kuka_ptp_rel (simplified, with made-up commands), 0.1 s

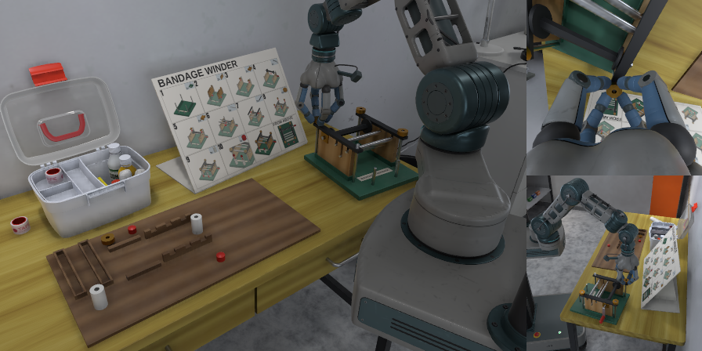R joints 73 -40 35 91 0 53 -73, 473 -393 134, 0 0 -100, 76 65 0, 21, tips 0 -20 157, 20 0 157, 0 20 157, -20 0 157. Torso joints 582. Base. Camera 32 637 624, 44 -73 -52, -86 -52 0

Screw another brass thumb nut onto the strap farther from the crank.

PTP_REL {A1 0.45, A2 -0.63, A3 0.22, A4 -0.23, A5 0.10, A6 -0.07, A7 12.23}
GRIP(6.4)
SET_thumb({thumb_x 0.0, thumb_y -1.2, thumb_z 0.2})
